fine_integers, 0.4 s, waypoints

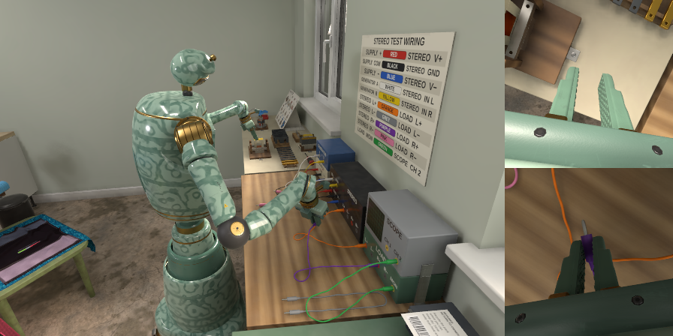R 467 -294 68, 33 23 -91, 55 -83 -1, 11. L 444 505 160, 39 1 -92, 1 -100 -1, 23. Base. Camera 58 -1135 707, 19 89 -41, 97 -24 -7
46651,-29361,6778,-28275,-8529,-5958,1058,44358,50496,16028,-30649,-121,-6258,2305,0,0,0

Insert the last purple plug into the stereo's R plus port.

52689,-28112,6623,-30353,-2144,-6390,17,44358,50478,16067,-30649,-118,-6262,2305,4,-3,0
